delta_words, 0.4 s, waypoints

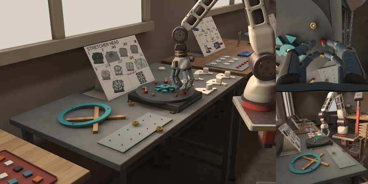R 204 495 1436, 4 100 -7, 67 -8 -74, 27, tips 18 -23 146, 18 21 146, -18 14 144, -18 -14 144. Base. Camera 584, -1 34 94, 100 2 0

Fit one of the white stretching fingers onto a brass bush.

R right 20 up 20 away 60 cw 29 tipleft 2 open 13t500494501i500507501m500514502r500486502 B500500500
